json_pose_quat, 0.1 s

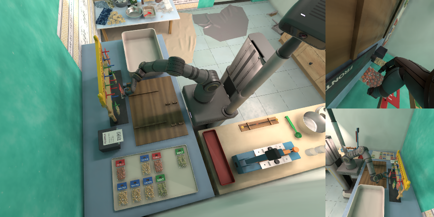R 589 -119 85, 94 3 -34, -3 100 1, 31, tips 13 8 104, 12 67 106, 5 37 58. Base. Camera 489 485 1001, -13 -42 -90, -97 23 3
{"arm": {"position": [0.589, -0.119, 0.085], "rotation": [0.573, -0.008, 0.819, 0.011], "gripper": 0.031, "thumb": [0.013, 0.008, 0.104], "index": [0.012, 0.067, 0.106], "middle": [0.005, 0.037, 0.058]}, "base": [0.000, 0.000, 0.000]}

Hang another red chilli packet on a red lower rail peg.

{"arm": {"position": [0.599, -0.119, 0.086], "rotation": [0.579, -0.009, 0.815, 0.015], "gripper": 0.016, "thumb": [0.013, 0.013, 0.104], "index": [0.013, 0.064, 0.105]}}
